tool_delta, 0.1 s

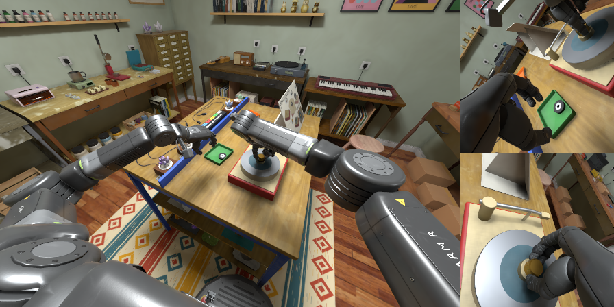R 131 450 469, 0 100 0, 88 0 48, 21, tips 15 28 124, 24 64 125, 6 64 125, -10 40 63, -21 39 57. L -100 416 483, 6 95 31, -75 25 -61, 44, tips 15 -17 124, 23 -77 125, 6 -76 125, -10 -40 66, -21 -39 60. Base. Camera 579, 0 68 73, 100 0 0

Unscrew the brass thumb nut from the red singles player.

R498500500500500466485t501512496i499492497m500493497r500500497l501501498 L501500500500500500501t500501500i500500500m500500500r500500500l500500500 B500500500
